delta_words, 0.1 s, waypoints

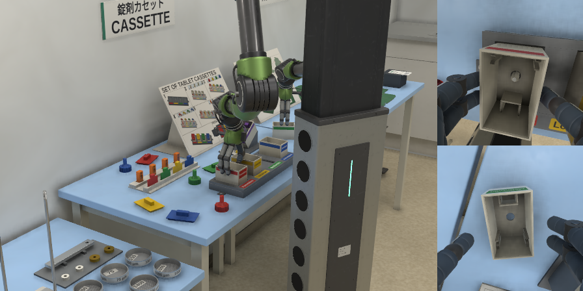R 277 774 2422, -1 100 0, -7 -1 -100, 81, tips 0 -50 145, 12 49 147, -12 49 147. L 45 785 1896, -9 98 -15, 54 17 82, 58, tips 0 39 145, 12 -36 147, -12 -36 147. Base. Camera 860, 0 35 94, 100 0 0

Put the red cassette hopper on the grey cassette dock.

R left 1 up 1 cw 1 open 1t500500500i500501500m500501500 L left 1 up 23 tipaway 1 open 11t500505500i500494500m500495500 B500501500
